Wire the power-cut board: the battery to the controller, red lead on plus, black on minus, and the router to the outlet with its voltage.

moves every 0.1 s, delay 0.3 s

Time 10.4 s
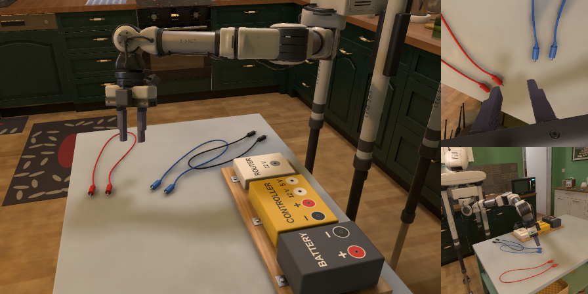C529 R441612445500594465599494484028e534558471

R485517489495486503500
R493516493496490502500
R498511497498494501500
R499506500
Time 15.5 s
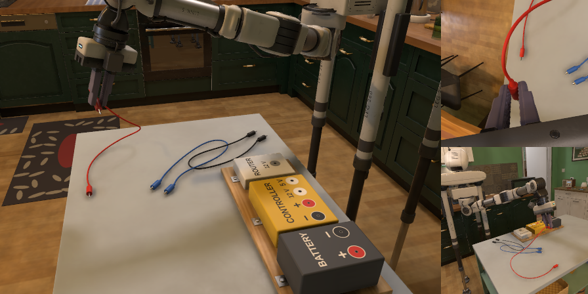C529 R432582438470594487574532559013e533553473

B478483500
B467474500
B459468500
B456466501
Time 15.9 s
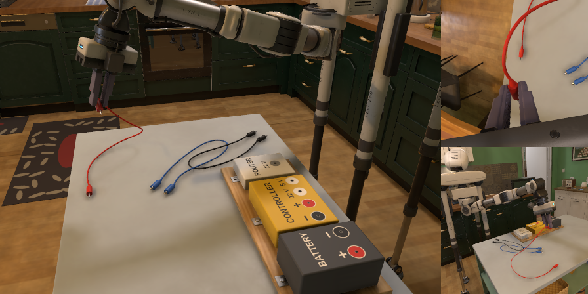C529 R435583441470594487574532559013e536553477

B457467501
B463472500
B473479500
B486489500
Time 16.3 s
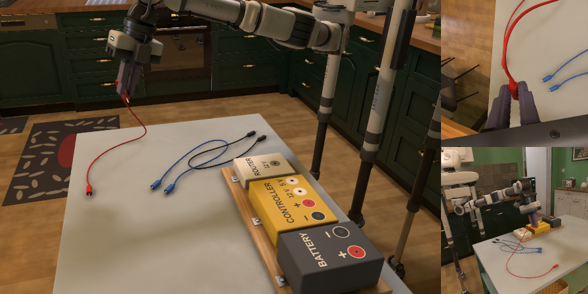C529 R448582458470594486574532559013e550553495

hold
hold
hold
hold
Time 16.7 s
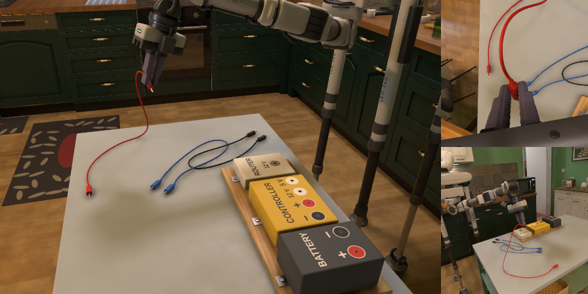C529 R455582468470594486574532559013e556553503

hold
hold
hold
R500500500
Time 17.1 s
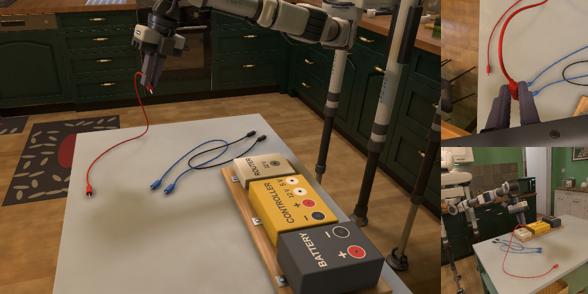C529 R455582468470594487574532559013e555553503

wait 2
R504499497501499501500
R511496493502498502500
R523493485504497505500
R533490478507495507500
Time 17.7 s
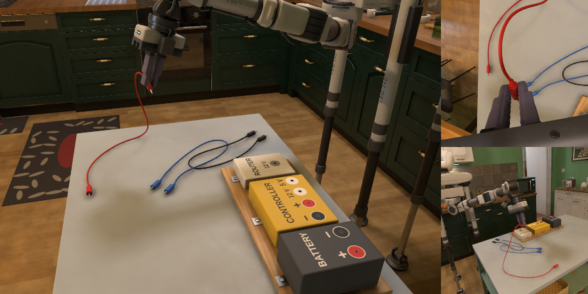C529 R455582467469594487574532559013e556553502

R539488474508493509500
R541487473508493509500
R542487473509493509500
R542487472509493509500
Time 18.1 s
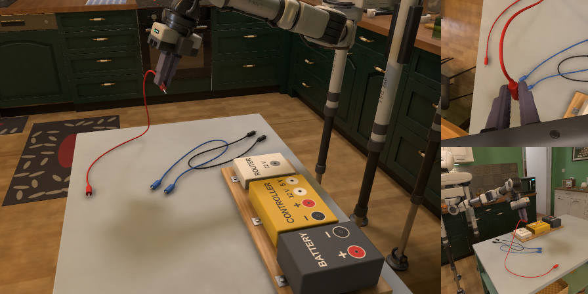C529 R470578458460591493564534569013e571554495

R542490471508493509500
R542494472508493509500
R542496472508493509500
R543498471508493509500
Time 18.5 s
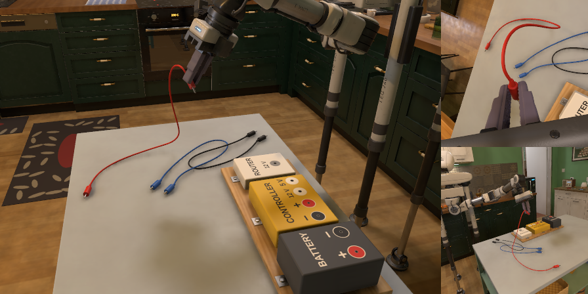C529 R486573447449586498554533578013e588557490

R543500471509493509500
R542502471509493509500
R539509473508493509500
R537519475508493509500
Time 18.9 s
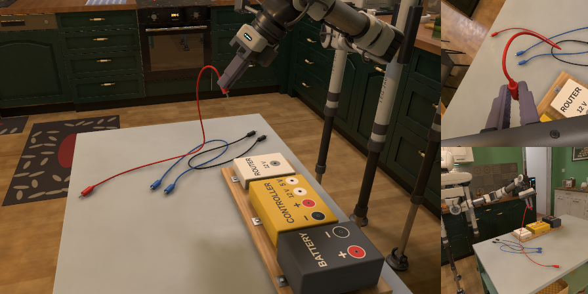C529 R505572435438578503540529587013e603563489

R534526476508493509500
R533530476508493509500
R533532477508493509500
R533532477508493509500
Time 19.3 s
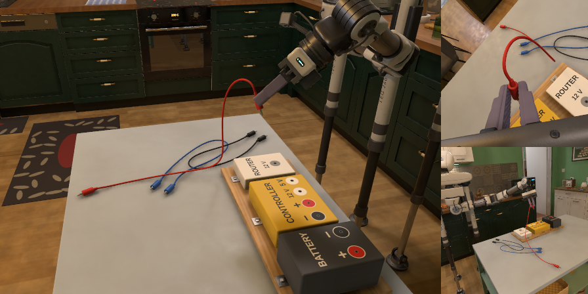C529 R521579423427569505527523593013e613573489

R533532477508493509500
R532532478508493509500
R527531481508493509500
R521529485507494509500
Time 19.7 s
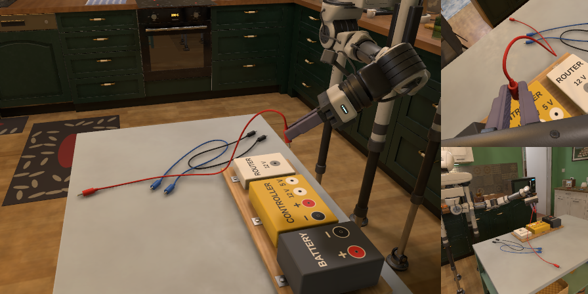C529 R537594412417556504513513598013e620585490

R511526491507494508500
R504523496506495506500
R500516499504496504500
R500509500502498503500
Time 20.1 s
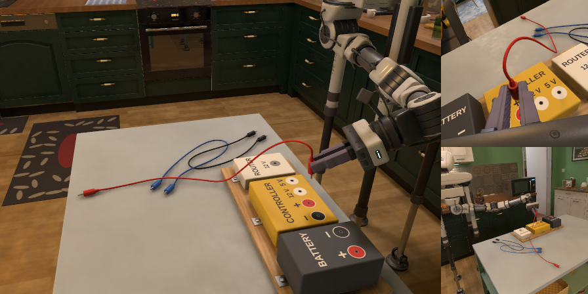C529 R544605407411546502504504600013e621594492

hold
hold
hold
R499502499
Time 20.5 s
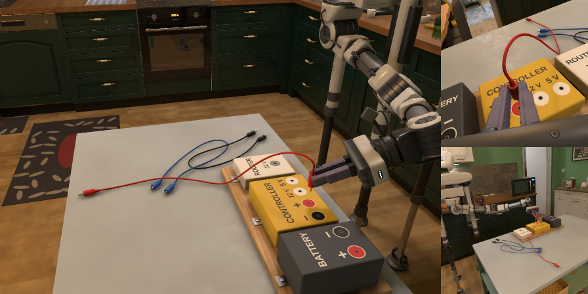C529 R545610407409541500500500600013e622598493

R499504499
R499506499
R499508498
R499509498
R499509498
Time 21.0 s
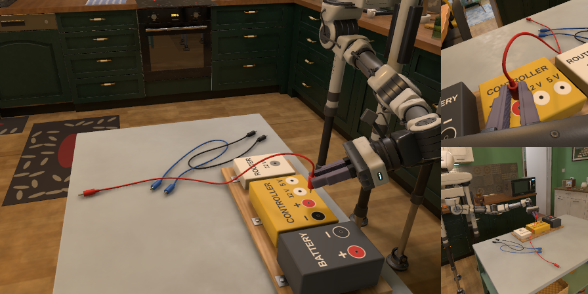C529 R544612406409541500500500600013e621598493

R499508499
R499506500
R500506500
R501505500
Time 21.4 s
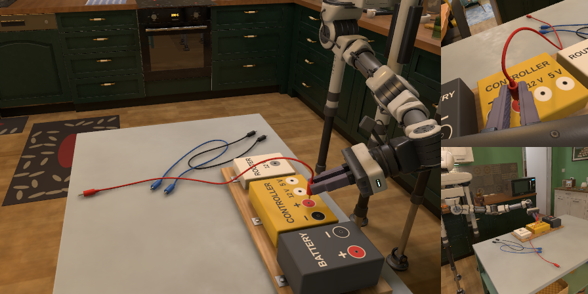C529 R544615406409541500501500600013e620599493

R500504500
R500504500
hold
hold
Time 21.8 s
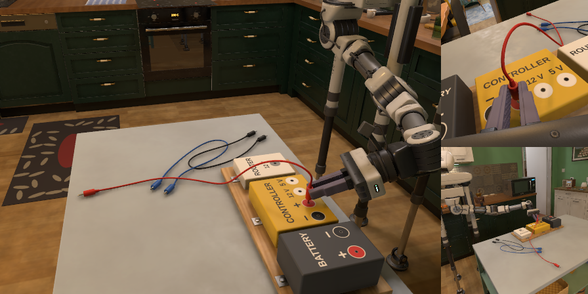C529 R544617406409541500501500600013e620600493

hold
R500508500500500499500
R500515500500500497500
R500519500501499496500
R500520500501500496500
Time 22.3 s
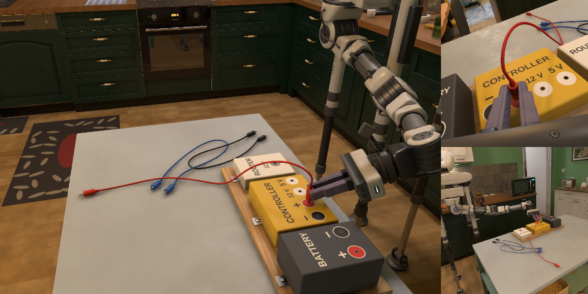C529 R544618406409541500501500600013e619600493

R500520500501500496500
hold
R499510500501500497500
R499504500501500499500
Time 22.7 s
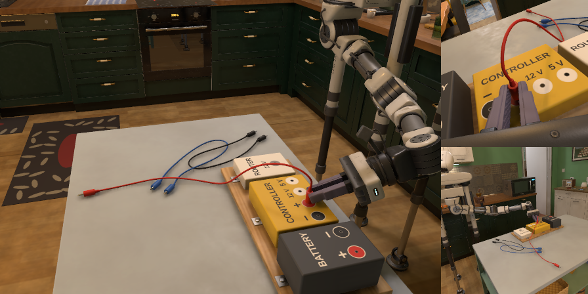C529 R544620406409542500500501600013e619601494

R499501500
R499499500501500500500
R499498500
hold
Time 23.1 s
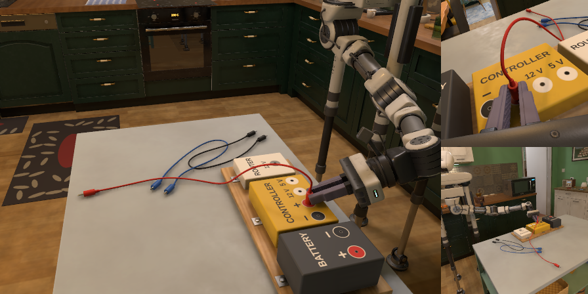C529 R544620406409542500500500600013e620601494

hold
R499498500500500501516
hold
hold
hold
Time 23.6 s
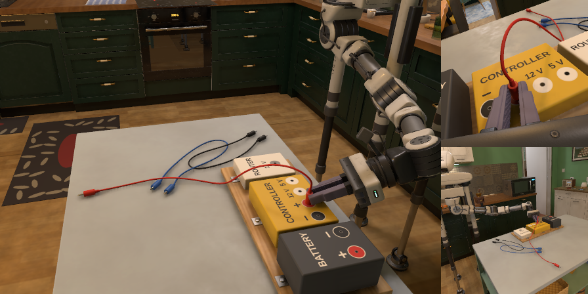C529 R544620406409542500500500600013e619601493

hold
hold
hold
Re494507501
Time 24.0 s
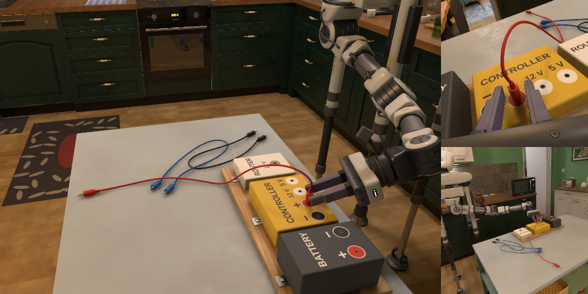C529 R544620406409542500500500600029e619601493

Re490511501
R500501500e490510501
Re490508501
Re489508501
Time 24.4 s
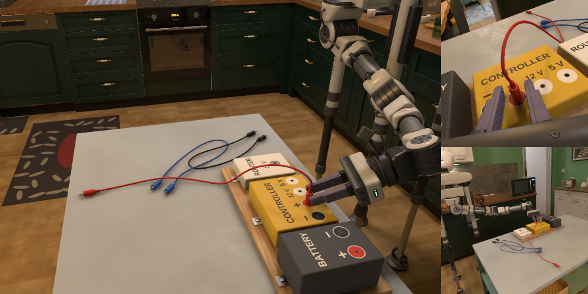C529 R544620406409541500500500600029e617603494

R501500499e491506501
R504498499e497503502
R508495500499500500500e502501500
R514490501498502499500
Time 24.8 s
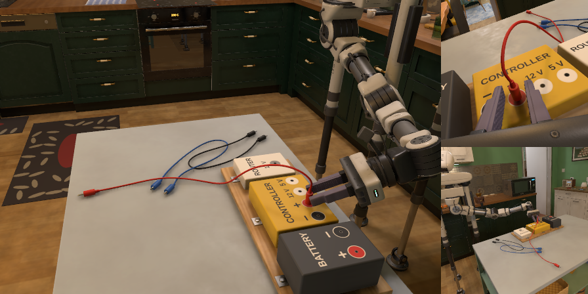C529 R544620406409541500500500600029e613607494

R516486500496504499500
R513481501493507499500
R507478502491510498500
R504476501489511498500
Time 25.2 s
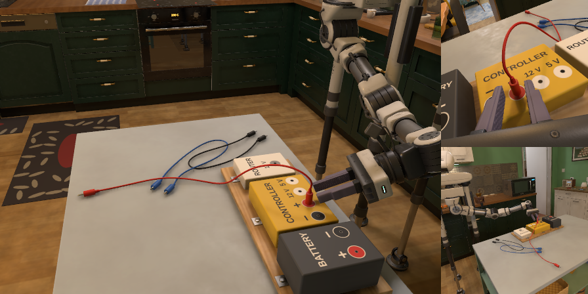C529 R550615406409542502504504600029e615604494

R504476501488511498500
R505477501489512498500
R505477501489512497500
R504477501489511497500
